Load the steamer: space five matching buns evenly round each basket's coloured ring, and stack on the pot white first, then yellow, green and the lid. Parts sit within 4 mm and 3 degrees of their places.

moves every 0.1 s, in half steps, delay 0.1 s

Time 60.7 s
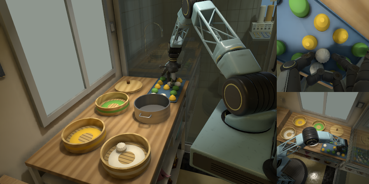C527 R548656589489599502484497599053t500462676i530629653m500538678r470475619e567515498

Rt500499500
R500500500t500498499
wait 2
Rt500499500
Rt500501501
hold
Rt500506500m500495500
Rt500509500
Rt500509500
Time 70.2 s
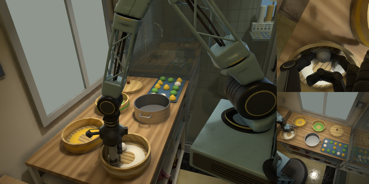C527 R459655406489599502484497599053t500462676i530629653m500538679r470475619e514481399

R505418509
R513406521500498500500
R525412548500494500500
R537432574499492502500
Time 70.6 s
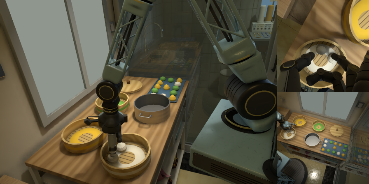C527 R461638409488599502483496598053t500461676i530629653m500538679r470475619e527473398

R544458592499492502500m500501499
R551474597499492502500
R554488601500492500500e537490536
R553494602500492500500e523494523
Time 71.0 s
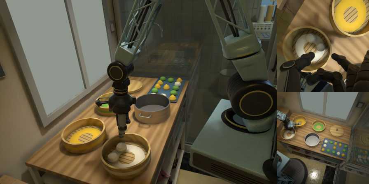C527 R470630427486599500477497597054t500461676i530629653m500539678r470475619e541467407

R553500602500492500500e512498518
R551500602501492503500e513498530
R553500602501492503500e517500540
R553500602502492501500
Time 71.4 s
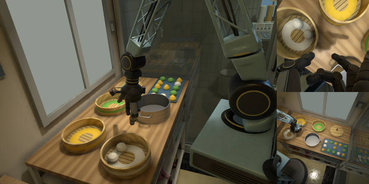C527 R480630447485599499471497596054t500461676i530629653m500539678r470475619e545466412

R551502602500492500500
R553500602500492500500
R555500603499492502500
R557500604501492503500
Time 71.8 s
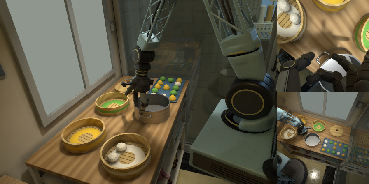C527 R491630468484599497466497594054t500461676i530629653m500539678r470475619e549466423

R554500605501492503500
R554502605500492500500
R554500605500492500500
R554500605500492500500
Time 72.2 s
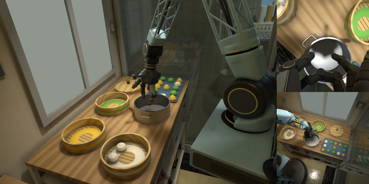C527 R502630489483598496460497592054t500461676i530629653m500539678r470475619e553469434

R555500603501492503500
R555502603499492502500
R555504603499492502500
R554506605499490502500
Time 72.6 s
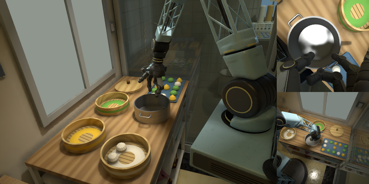C527 R512630510482598494455497589054t500461676i530629653m500539678r470475619e556472446

R553512602501492503500
R553518602502492501500
R550530594500492500500
R545542586499492502500
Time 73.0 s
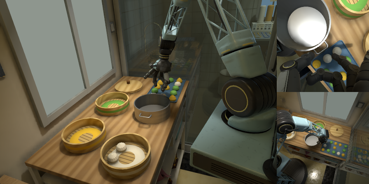C527 R523633531481598493449497586054t500461676i530629653m500539678r470475619e560479460

R531548562501494503500
R518544534502496501500
R504530511
hold
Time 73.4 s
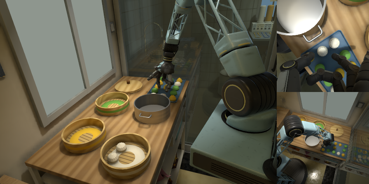C527 R529642542481598491446497584054t500461676i530629653m500539678r470475619e562488473

hold
hold
hold
R500516500
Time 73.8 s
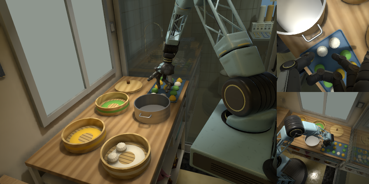C527 R529643542481598492446496584054t500461676i530629653m500539678r470475619e562489474

R498534499
R498550499
R498550499
R501542498
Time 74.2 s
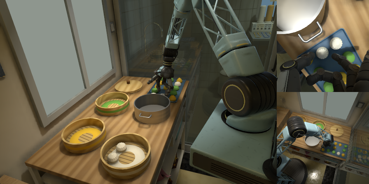C527 R528650542481598492446497584054t500461676i530629653m500539678r470475619e561492477

R500530500
R500520500
R500512500
hold
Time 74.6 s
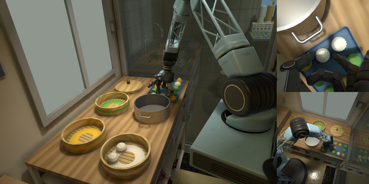C527 R528656542481598492446497584054t500461676i530629653m500539678r470475619e560496481

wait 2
Rt500504500m500496501
hold
Rm500496501
Rm500495500
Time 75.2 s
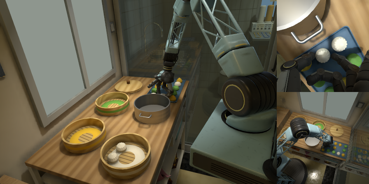C527 R528656542481598492446496584050t500464676i530629653m500537679r470475619e560496481

Rm500494500
Rt500502500m500493499
hold
Rt500504499
Rt500505499
Rt500506498
Rt500507498
hold
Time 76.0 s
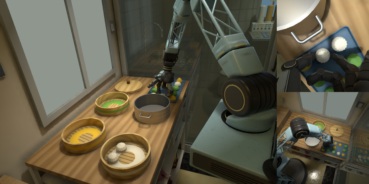C527 R528656542481598492446496584045t500465676i530629653m500533679r470475619e560496481

hold
R501476498
R499448497500498500500
R496414489500494500500
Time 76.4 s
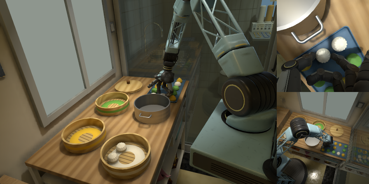C527 R528655542481598492446497584045t500466675i530629653m500534679r470475619e561495480

R490398478500488500500
R482398457500484500500
R475410434498484499500
R466438410498484499500
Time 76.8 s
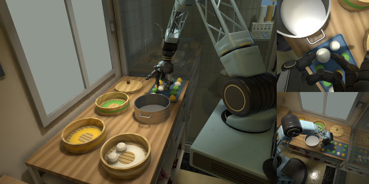C527 R527636538481598491440496580045t500466675i530629653m500534679r470475619e562484468

R460460399498484499500
R457482389497484501500
R456494388497484501500
R456500388498484499500
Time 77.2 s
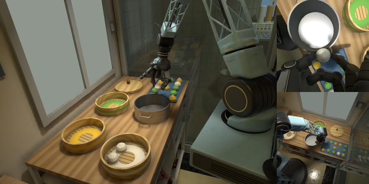C527 R519627518482598489431496573045t500466675i530629653m500534679r470475619e563474453

R454500387500482500500
R456500388500482500500
R457500389497484501500
R456498388498484499500
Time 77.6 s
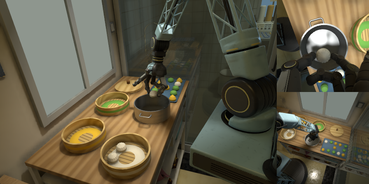C527 R511627495484598487423496564045t500466675i530629653m500534679r470475619e561470443

R456500388498484499500
R456498388500484500500
R456500388499484502500
R456498388497484501500
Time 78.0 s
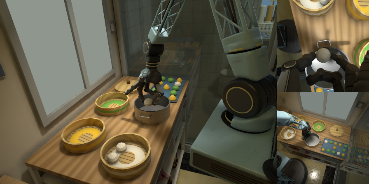C527 R502627472486598485417496555045t500466675i530629653m500534679r470475619e560466433

R456500388497484501500
R457500389498482499500
R456500388500482500500
R456498386499484502500
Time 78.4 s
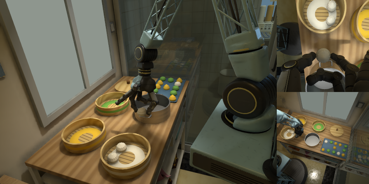C527 R493627450488598483411497545045t500466675i530629653m500534679r470475619e557464425

R456498388497484501500
R456498388497484501500
R456500388499484502500
R456500386499484502500
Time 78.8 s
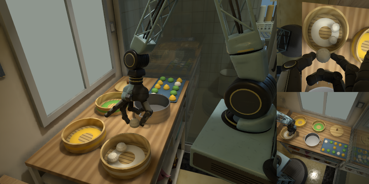C527 R484627427490598482406497534045t500466675i530629653m500534679r470475619e554464418

R457504389498484499500
R456520393498484499500
R460536403497484501500
R473550429499486502500
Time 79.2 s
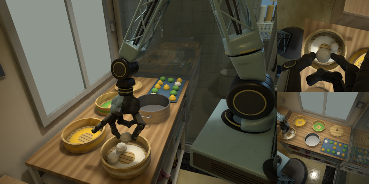C527 R476628404492598481403497523045t500466675i530629653m500534679r470475619e546465413

R486556463499490502500
R495544487
R498524499
hold
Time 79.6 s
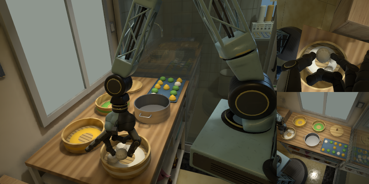C527 R472639394493598480401497516045t500466675i530629653m500534679r470475619e534471415

hold
hold
R502500501
R502500501500498500500
R502500501
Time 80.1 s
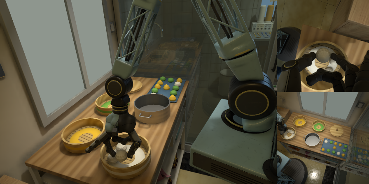C527 R472639394493598480401496516045t500466675i530629653m500534679r470475619e533471415

hold
hold
R500518500t500498501
R500538500t500497502
R500556500t500497502
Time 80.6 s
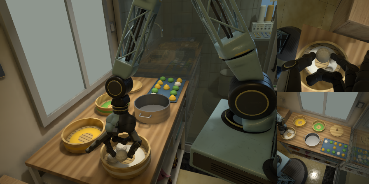C527 R472640394493598480401496515045t500466675i530629653m500534679r470475619e533472416

R500558500t500500501
R500548500t500503500
R500534500t500507498
R500518500
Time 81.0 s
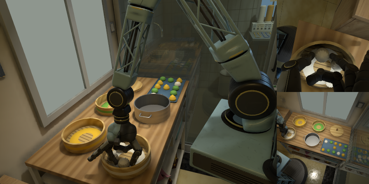C527 R472651394494598480401497515046t500462677i530629653m500531679r470475619e522478420

R502510501
R500504500t500502499
Rt500503499
Rt500504498
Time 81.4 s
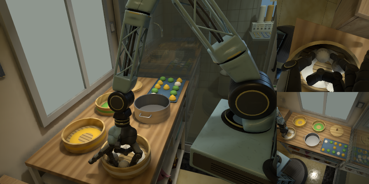C527 R472654394493598480401496515045t500464676i530629653m500533679r470475619e520480421

Rt500506498
Rt500506498
Rt500506498
hold
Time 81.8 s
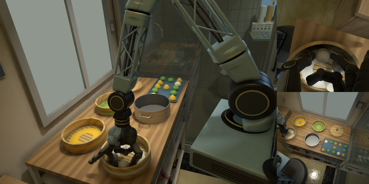C527 R472654394493598480401496515045t500465675i530629653m500533679r470475619e520480420

hold
hold
Rt500499500m500503500
Rm500505500
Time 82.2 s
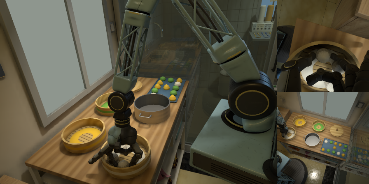C527 R472654394493598480401496515045t500466675i530629653m500535679r470475619e520480420

Rm500505500
Rm500502500
Rt500498501m500500499
Rt500497501
Rt500497501
hold
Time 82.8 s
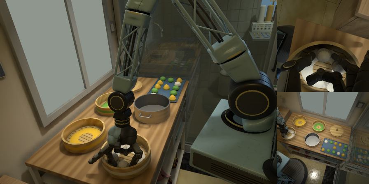C527 R472654394493598480401496515051t500464676i530629653m500538678r470475619e520480420

Rt500498500
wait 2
R500476500
R499450502
R503420512
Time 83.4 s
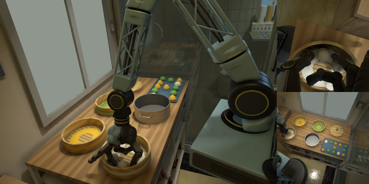C527 R472651394493598480401496515053t500462676i530629653m500538678r470475619e521479420

R508408530e589448478
R516422562e586458494
R526448590e568474515
R529474611
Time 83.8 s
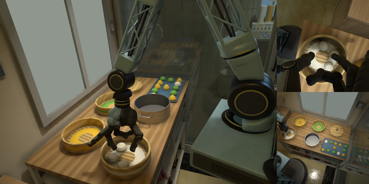C527 R474635402493598480401496515053t500462676i530629653m500538678r470475619e537469416

R531488617
R532496615
R532500615
R531500617
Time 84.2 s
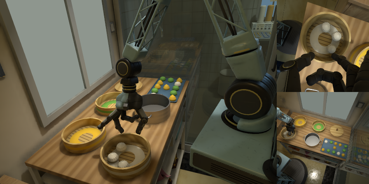C527 R480633426493598480401496515053t500462676i530629653m500538678r470475619e546468424

R532502615
R532502615
R530500614
R530500614
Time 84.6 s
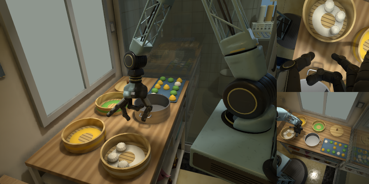C527 R486633449493598479401496515053t500462676i530629653m500538678r470475619e549469433

R530500614
R532502615
R532500615
R532500615
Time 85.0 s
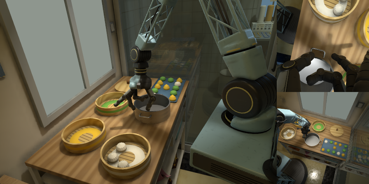C527 R493633472493598479401496515053t500462676i530629653m500538678r470475619e552472443

R531500612
R531500612
R532500615
R532500615
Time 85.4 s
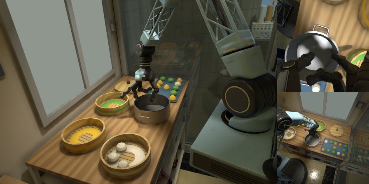C527 R499633496493598479401496515053t500462676i530629653m500538678r470475619e555477453

R530502614
R531502612
R530504614
R530506614
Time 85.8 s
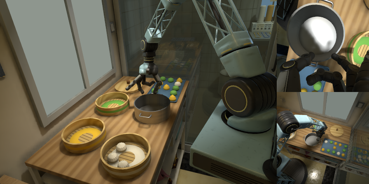C527 R505633519493598479401496515053t500462676i530629653m500538678r470475619e557483465

R531512612
R530524605
R527534593
R518540563
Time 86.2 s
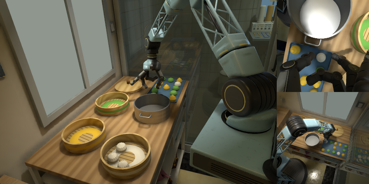C527 R511636541493598479401496515053t500462676i530629653m500538678r470475619e558493477

R510538533503500499500
R502524510
hold
hold
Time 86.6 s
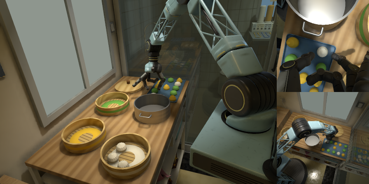C527 R513642548493598480401496515053t500462676i530629653m500538678r470475619e558500484

R500500500
hold
R500508500
R500524500
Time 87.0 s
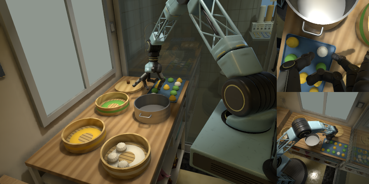C527 R513643548493598480401496515053t500462676i530629653m500538678r470475619e558500484

R499542502
R499552502
R499548502
R500538500
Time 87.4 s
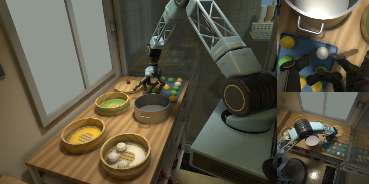C527 R513651548493598480401496515053t500462676i530629653m500538678r470475619e557504487

R500524500
R501516498
R500508500
hold
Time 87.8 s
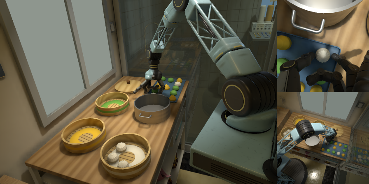C527 R513656548493598480401496515053t500462676i530629653m500538678r470475619e556507489

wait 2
Rt500505500m500495500
hold
Rt500503500m500495500
Rm500495500
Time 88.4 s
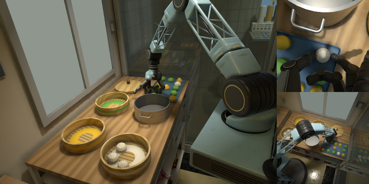C527 R512656548493598480401496515048t500464676i530629653m500535678r470475619e556507490

Rt500501500
Rt500502500m500496500
Rt500503500
Rt500504500
hold
Rt500505500
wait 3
R498480499
R499454497
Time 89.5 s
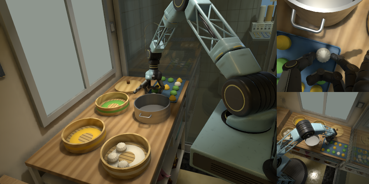C527 R513656548493598480401496515045t500466677i530629653m500535679r470475619e556507490

R498422490500492500500
R498404479500484500500
R493400462500478500500
R489408440498476499500
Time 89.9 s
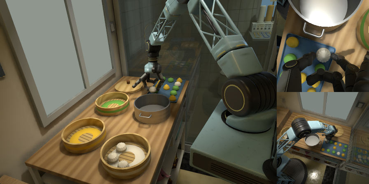C527 R512640546494598480400496508045t500466677i530629653m500535679r470475619e558499483

R484430418498474499500
R480454403498474499500
R478476392498476499500
R478490387498476499500
